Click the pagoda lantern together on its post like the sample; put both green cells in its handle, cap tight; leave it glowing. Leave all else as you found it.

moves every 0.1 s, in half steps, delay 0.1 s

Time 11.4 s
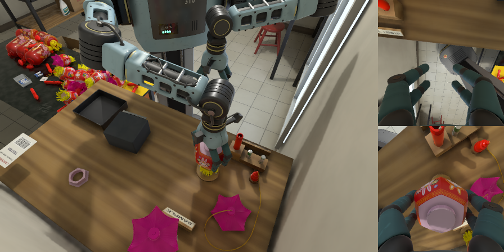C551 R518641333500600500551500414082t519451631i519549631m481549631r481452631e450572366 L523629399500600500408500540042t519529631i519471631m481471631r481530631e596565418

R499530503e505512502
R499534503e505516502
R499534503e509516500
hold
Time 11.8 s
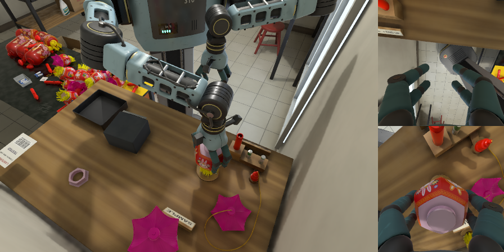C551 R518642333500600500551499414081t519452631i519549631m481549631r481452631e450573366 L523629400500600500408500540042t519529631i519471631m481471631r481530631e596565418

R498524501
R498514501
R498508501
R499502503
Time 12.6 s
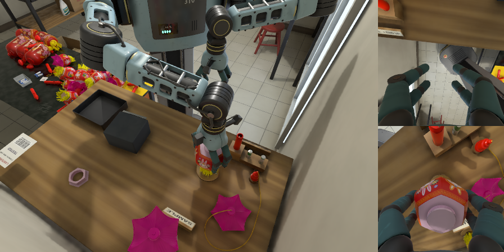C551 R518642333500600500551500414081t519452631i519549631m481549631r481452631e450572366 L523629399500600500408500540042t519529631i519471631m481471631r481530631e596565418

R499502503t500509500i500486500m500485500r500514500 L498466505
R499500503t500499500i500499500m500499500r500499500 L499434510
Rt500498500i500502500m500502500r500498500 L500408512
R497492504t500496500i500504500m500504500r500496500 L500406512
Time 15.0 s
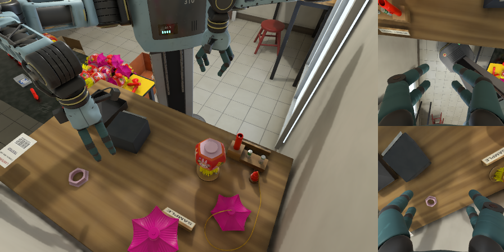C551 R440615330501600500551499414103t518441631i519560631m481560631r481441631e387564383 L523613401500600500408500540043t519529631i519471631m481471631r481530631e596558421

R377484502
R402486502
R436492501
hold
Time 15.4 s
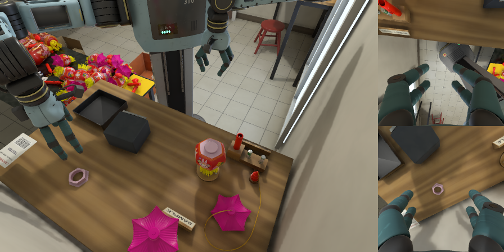C551 R421613330501600500551500414103t518441631i519560631m481560631r481441631e378569393 L522613401500600500408500540043t519529631i519471631m481471631r481530631e596558421

R488498502
hold
R499498503
hold
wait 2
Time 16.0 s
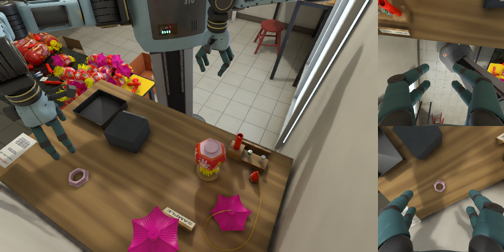C551 R419613330500600500551500414103t518441631i519560631m481560631r481441631e377569393 L523613401500600500408500540043t519529631i519471631m481471631r481530631e596558421

R504498503
hold
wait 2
R502498503 B500500501
B501503508
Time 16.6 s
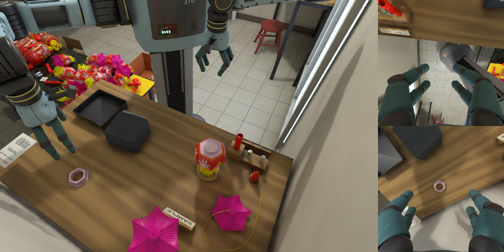C551 R419613330500600500552500414103t518441631i519560631m481560631r481441631e378569393 L523613401500600500408500540043t519529631i519471631m481471631r481530631e596558421

B502509522
B502516539
B502522553
B503526563
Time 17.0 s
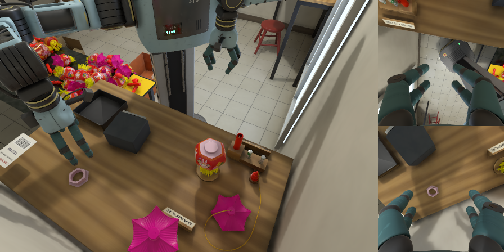C551 R439613324500600501560500420103t518441631i519560631m481560631r481441631e392569383 L535613405500600500405500530043t519529631i519471631m481471631r481530631e607558434

B504528569
B504529572
B503528569
B503525562
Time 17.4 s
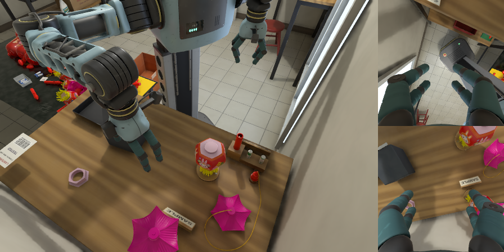C551 R476613320500600500574500432103t518441631i519560631m481560631r481441631e414569371 L556613417500600500401500512043t519529631i519471631m481471631r481530631e619558454

B502520552
B502515539
B501509523
hold
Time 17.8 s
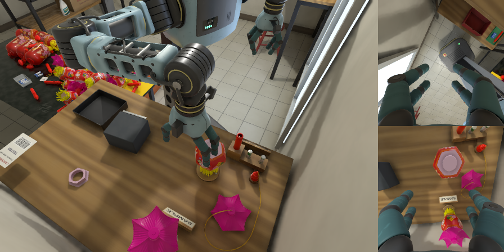C551 R506613322499600500583501444103t518441631i519560631m481560631r481441631e441569362 L570613430500600500400500498043t519529631i519471631m481471631r481530631e628557479

hold
hold
hold
hold
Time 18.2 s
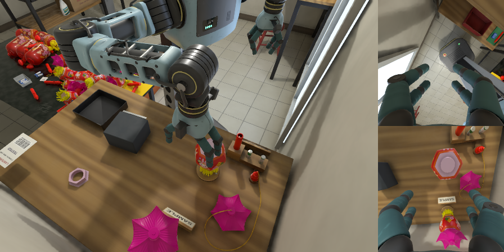C551 R505613322500600500583500444103t518441631i519560631m481560631r481441631e441569362 L569613429500600500400500498043t519529631i519471631m481471631r481530631e628558479

hold
hold
hold
R472508504500506500500t500504500i500496500m500496500r500505500
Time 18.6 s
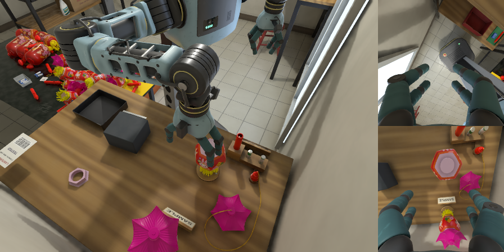C551 R505613322500600500583500444103t518441631i519560631m481560631r481441631e441569362 L570613430500600500400500498043t519529631i519471631m481471631r481530631e628558479

R447518507500512500500t500512500i500488500m500487500r500513500
R411532508500520500500t500512500i500488500r500513500
R387542510500524500500t500512500i500488500m500488500r500513500
R372548512500528500500t500511500i500488500m500488500r500512500
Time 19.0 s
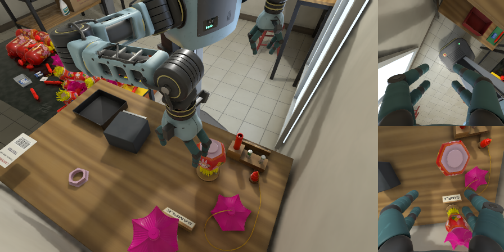C551 R494617322500600500578500437078t519454631i519548631m481548631r481453631e433574367 L570613430500600500400500498043t519529631i519471631m481471631r481530631e628558479

R365550513500528500500t500502500i500496500m500496500r500504500
R363550512498530501500t500508500i500488500m500487500r500513500
R363550512499530503500t500502500i500497500m500497500r500503500
R361550513499530503500t500509499i500488499m500488499r500513499e448552579
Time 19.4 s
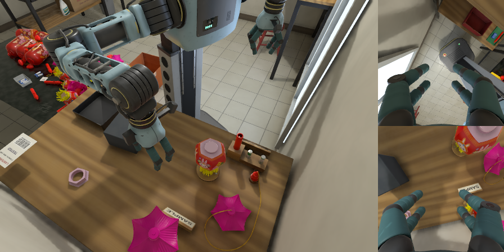C551 R473625323501600500567499426060t519462631i519538631m481537631r481464631e421583379 L570613429500600500400500498043t519529631i519471631m481471631r481530631e628558479

R361550513501530502500t500500499i500501500m500501500r500498500
R361550513501530502500t500499500i500501500
R361552513501530502500
R361552513499530503500i500502500
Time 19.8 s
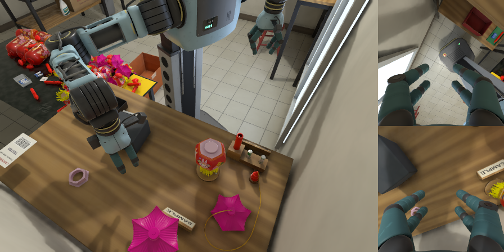C551 R452633325501600500554500416059t519462631i519537631m481537631r481463631e414590391 L570613429500600500400500498043t519529631i519471631m481471631r481530631e628558479

R363550512499530503500e479526562
R363550512499530503500e484524554
R361550513501530502500e490524544
R361550513499530503500e492516539
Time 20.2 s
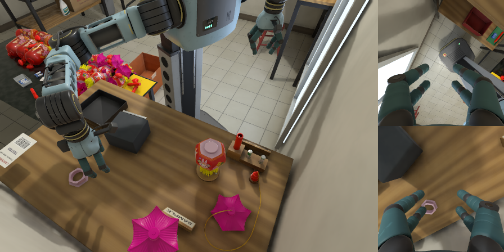C551 R430641326501600500540500408060t519462631i519538631m481538631r481462631e411594400 L570613430500600500400500498043t519529631i519471631m481471631r481530631e628558479

R367552512498530501500e495512528
R391558510498524501500
R422562507498518501500
R455548505499510503500
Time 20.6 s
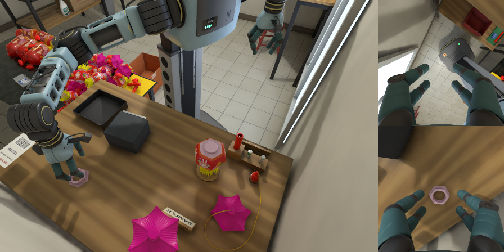C551 R412650327501600500527500404060t519462631i519538631m481538631r481462631e411596404 L570613430500600500400500498043t519529631i519471631m481471631r481530631e628558479

R479528503
hold
hold
hold
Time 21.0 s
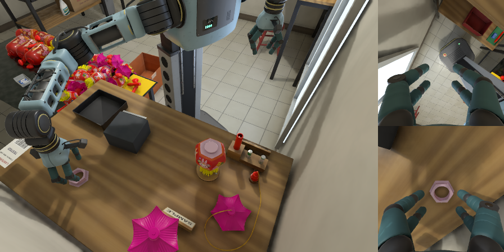C551 R409654327500600500525500403060t519462631i519538631m481538631r481462631e411596404 L570613430500600500400500498043t519529631i519471631m481471631r481530631e628558479

R501498502
R501502502t500505500i500495500m500495500r500505500
R502522499i500493500m500493500r500507500
R502544499i500496500m500496500r500504500
R502560499t500506499i500491499m500491499r500509499
R500562500t500501500i500501500m500501500r500499500e505512493
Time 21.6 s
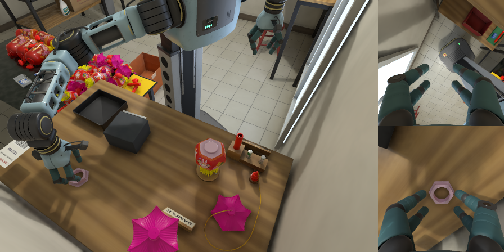C551 R410658327500600500525500403050t519467631i519533631m481533631r481467631e411596403 L570613430500600500400500498043t519529631i519471631m481471631r481530631e628558479

R499544503t500499500i500501500m500501500r500499500e504514495
R499524503
Ri500502500r500498500
Rm500501500
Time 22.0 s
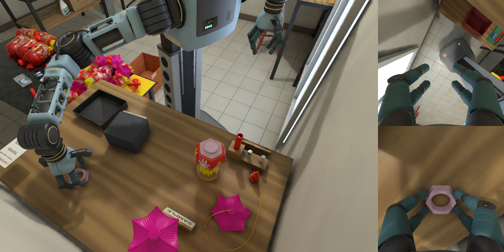C551 R410665327500600500525500403049t519467631i519532631m481532631r481468631e412598402 L570613429500600500400500498043t519529631i519471631m481471631r481530631e628558479

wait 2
Rt500505500i500495500m500495500r500505500
R501496502
Rt500505500i500495500m500495500r500505500
R502498503t500505500i500495500m500495500r500505500
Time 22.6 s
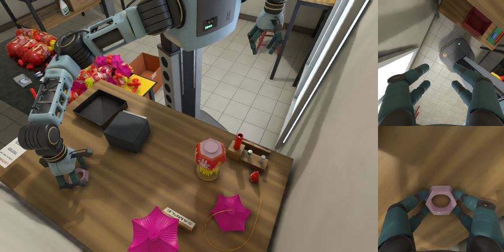C551 R410665327500600500525500403043t519471631i519530631m481529631r481470631e412598402 L570613429500600500400500498043t519529631i519471631m481471631r481530631e628558479

Rt500505500i500495500m500495500r500505500
Rt500499500i500499500m500495500r500505500
R499500503t500503500i500493499m500493499r500506499
Rt500512497i500481494m500481494r500518495
R499498503t500517495i500476492m500476492r500523492
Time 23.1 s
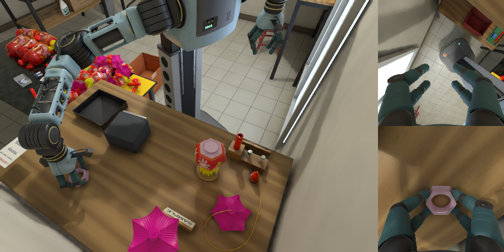C551 R410665327500600500525500403036t519474631i519526631m481525631r481475631e412598402 L570613430500600500400500498043t519529631i519471631m481471631r481530631e628558479

R499490503m500477492
R501462502
R508434502500502500500t500514496
R539418504500504500500
R573416508500506500500t500516495i500474491m500474490r500525491
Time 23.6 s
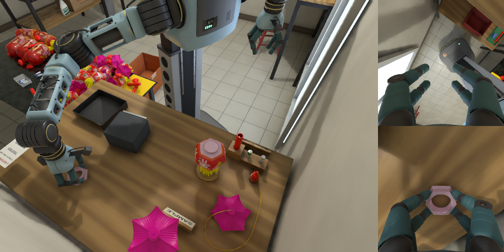C551 R410660327500600500524500403035t519475630i519526631m481525631r481475631e411596403 L570613429500600500400500498043t519529631i519471631m481471631r481530631e628558479

R608426509500506500500t499518494i500471489m500471488r500528489e500494496
R628436509500508500500t499520493i500468487m500469486r500531487e503500489
R640444509500510500500e506500478
R646448511500510500500e508494466
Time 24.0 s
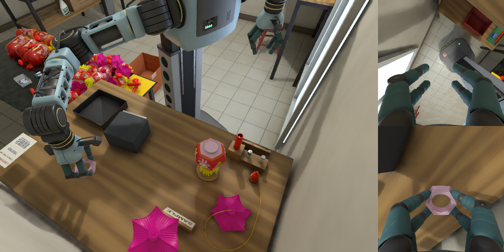C551 R423649328500600500521500402034t519475630i519525631m481525631r481475631e411596403 L570613430500600500400500498043t519529631i519471631m481471631r481530631e628558479

R648450511502510499500i500469487e511488455
R648450511501510497500e516484446
R648450511501510497500e521480436
R648452511501510497500
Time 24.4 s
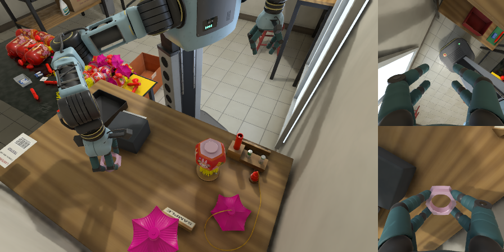C551 R448641329499600500515500401034t519475630i519525631m481525631r481475631e413593395 L570613429500600500400500498043t519529631i519471631m481471631r481530631e628558479

R651450512499510498500
R651450512500510500500
R649450513500510500500
R649450513501510497500
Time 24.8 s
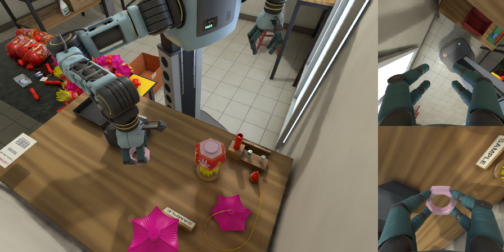C551 R468634330499600500510500401034t519475630i519525631m481525631r481475631e417589386 L570613429500600500400500498043t519529631i519471631m481471631r481530631e628558479

R649452513501510497500
R646452512501510497500
R628458511
R604466511499506498500
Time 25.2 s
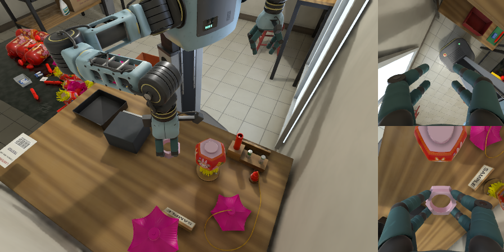C551 R494626332499600500505500400034t519475630i519525631m481525631r481475631e430577369 L570613429500600500400500498043t519529631i519471631m481471631r481530631e628558479

R568478508
hold
hold
hold
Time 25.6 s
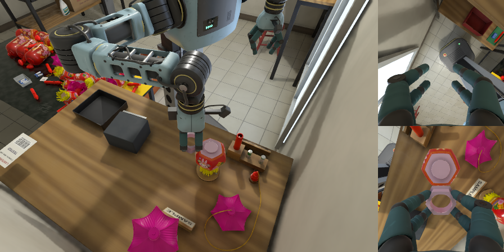C551 R504623333499600500503500400034t519475630i519525631m481525631r481475631e435573365 L570613430500600500400500498043t519529631i519471631m481471631r481530631e628558479

hold
hold
R529504502e524480486
R554508502e541474475
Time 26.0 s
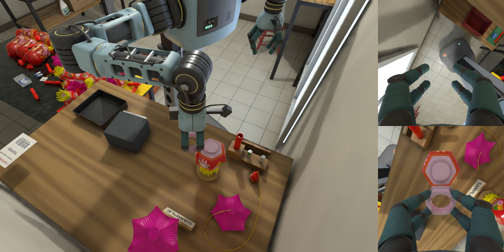C551 R505623333500600500503500400034t519475630i519525631m481525631r481475631e436573365 L570613430500600500400500498043t519529631i519471631m481471631r481530631e628558479

R573514503500498500500e559468467
R575518504
R558526505
R534532504
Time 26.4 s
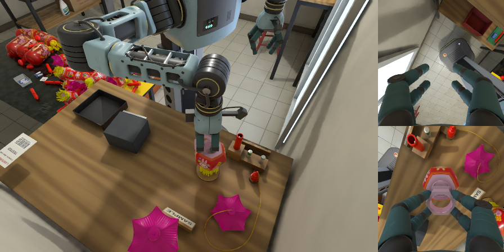C551 R516626333499600500503500400034t519475630i519525631m481525631r481475631e445569360 L570613429500600500400500498043t519529631i519471631m481471631r481530631e628557479

R515536503
R505536504
R501534502
R499532503
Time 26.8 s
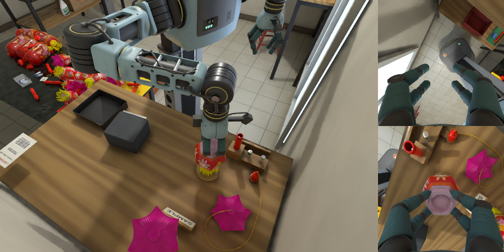C551 R518630333500600500503500400034t519475630i519525631m481525631r481476631e446569359 L569613430500600500400500498043t519529631i519471631m481471631r481530631e628557479

R501534502
R500532500
R500522500
R500512500
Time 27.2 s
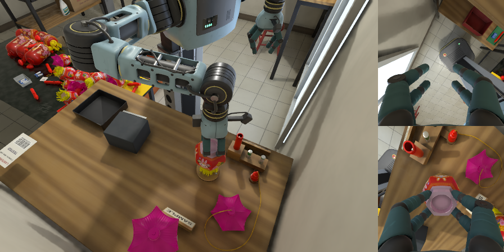C551 R518630334500600499503499400034t519476630i519526631m481525630r481476630e447569359 L569613430500600500400500498043t519529631i519471631m481471631r481530631e628558479

R500506500
R500500500
R498498501
R498500501
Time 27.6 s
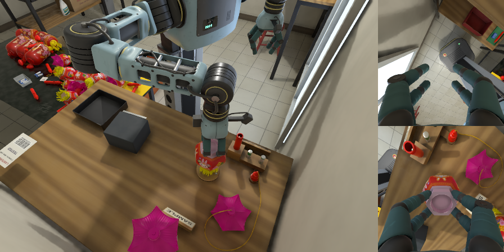C551 R518630333500600500503500400034t519476630i519526631m481525630r481476630e447569359 L570613430500600500400500498043t519529631i519471631m481471631r481530631e628558479

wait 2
R499500503t500510497i500483495m500483495r500516495
R499498503t500500499i500500499m500501500r500500499
R499496503t500498500i500502500m500502500r500498500
R499490503t500496500i500504500m500504500r500496500
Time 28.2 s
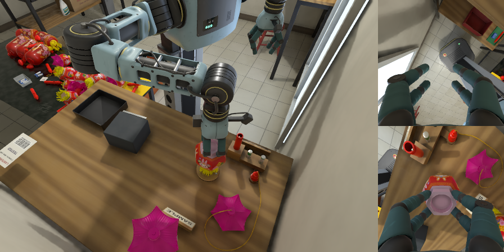C551 R518630333500600500503500400037t519474630i519527631m481527631r481475630e446569359 L570613430500600500400500498043t519529631i519471631m481471631r481530631e628557479

R500468500t500490500i500510500m500510500r500489500
R503446494t500475501i500524500m500525500r500474500
R515446462t500468501i500532500m500532500r500467500e534472490
R531460428500502500500t500472501i500529500m500529500r500470500
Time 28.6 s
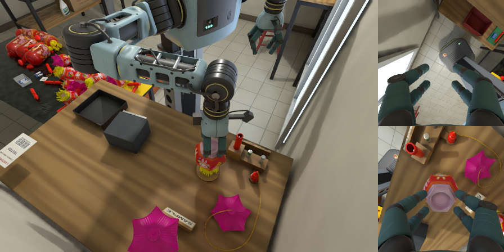C551 R518625332500600500503500400070t519457631i519543631m481542631r481458631e447568359 L570613430500600500400500498043t519529631i519471631m481471631r481530631e628557479

R542480399t500483499
R548496384
R551508378497502499500
R550518381497502499500
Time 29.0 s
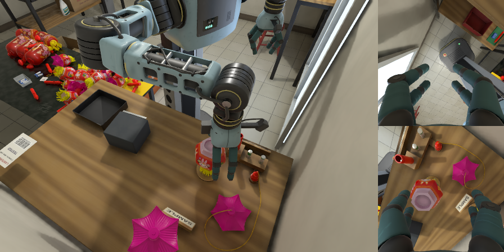C551 R525622317500600501502501400112t519434631i519566631m481565631r481434631e461565355 L570613429500600500400500498043t519529631i519471631m481471631r481530631e628558479

R545536395
R536556416497502499500
R523576443
R514590467e550540495
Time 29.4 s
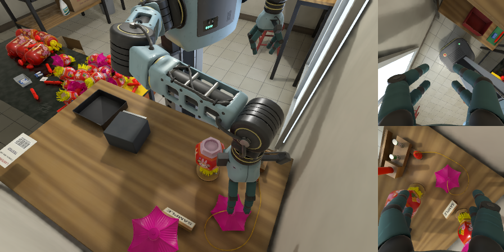C551 R532628301500600502501502400112t519434631i519566631m481566631r481434631e477569353 L570613430500600500400500498043t519529631i519471631m481471631r481530631e628557479

R506598485e530540497
R501600497e521538497
R498596501
R499584503
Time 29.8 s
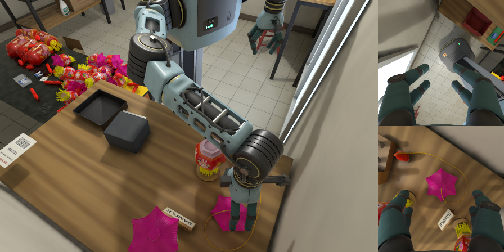C551 R533643298500600501501501400112t519434631i519566631m481566631r481434631e481575352 L570613430500600500400500498043t519529631i519471631m481471631r481530631e628558479

R499558503
hold
hold
hold
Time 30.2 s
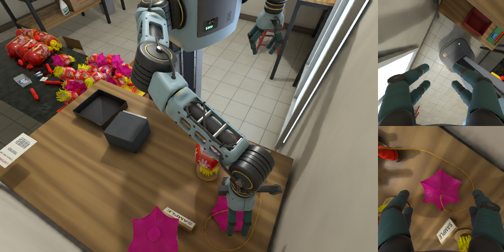C551 R533652298500600500501500400112t519434631i519566631m481566631r481434631e482578352 L570613429500600500400500498043t519529631i519471631m481471631r481530631e628558479

hold
R499516503
R502534503500498500500
R502548503
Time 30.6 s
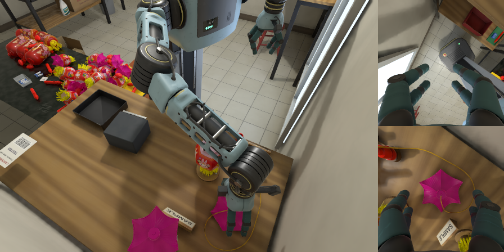C551 R533654298500600500501500400112t519434631i519566631m481566631r481434631e482579352 L570613430500600500400500498043t519529631i519471631m481471631r481530631e628558479

R500554504
R499554503
R499550503
R499536503
